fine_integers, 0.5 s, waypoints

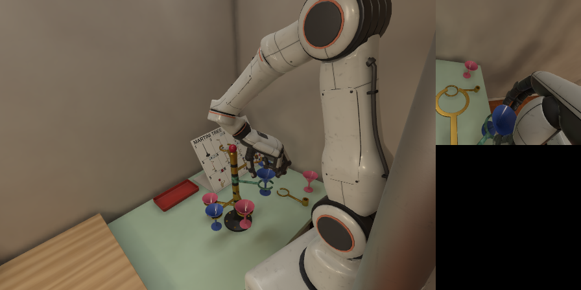R 427 -99 281, -1 -2 -100, -50 -86 2, 64, tips 21 23 177, 34 108 178, 9 108 178, -14 58 90, -30 56 81. Base. Camera -106 367 790, 78 -41 -48, -51 -86 -9
42687,-9865,28070,30165,-8137,-77,6352,2116,2292,17709,3398,10763,17803,884,10784,17812,-1372,5775,8965,-2994,5630,8082,0,0,0

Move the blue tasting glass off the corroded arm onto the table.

38854,-12881,28887,30151,-8132,-88,6004,2120,2472,17685,3389,10631,17795,885,10649,17794,-1383,5803,9031,-2938,5654,8053,11,20,0
